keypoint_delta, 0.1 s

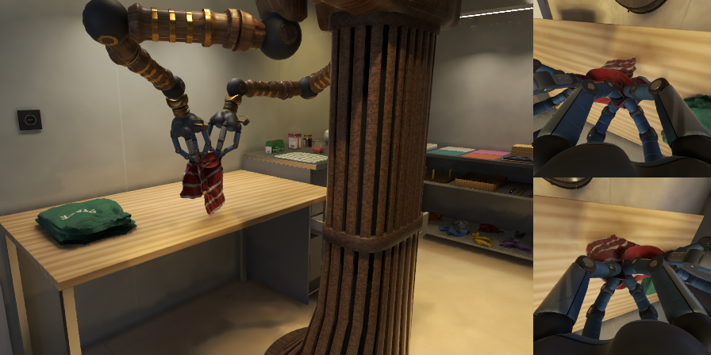R -202 244 1524, -27 92 -27, -95 -30 -5, 9, tips 0 -15 174, 14 -2 173, 1 13 172, -13 -2 172. L -270 246 1444, 21 93 30, 12 28 -95, 9, tips 0 16 175, 13 2 172, -1 -12 172, -13 2 172. Base. Camera 1319, 0 22 98, 100 0 0

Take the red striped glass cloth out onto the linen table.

R499499511488497500505501497t500520486i469501477m500471479r530502478 L518499500480498520478501502t500478485i470498478m500528478r529499478 B500500500
